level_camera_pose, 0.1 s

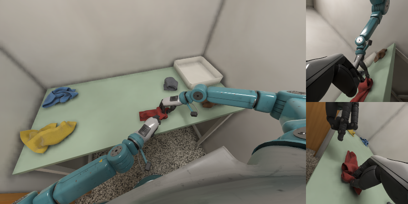R 70 535 348, -17 98 4, -96 -17 22, 2, tips 15 35 126, 22 52 126, 4 53 126. L 27 473 240, 38 74 55, -43 67 -61, 0, tips 21 -44 80, 17 -48 125, 6 -44 75. Base. Head -22 52. Camera 1356, 0 79 62, 100 0 0
R517634337483598504404483522002t500500500i500500500m500500500 L507618310538574555457567439000t500500500i500500500m500500500 B500500500 E500500

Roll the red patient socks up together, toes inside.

R518634337483599503404483522000t502525491i498484493m501491495 Lm500500501 E501500
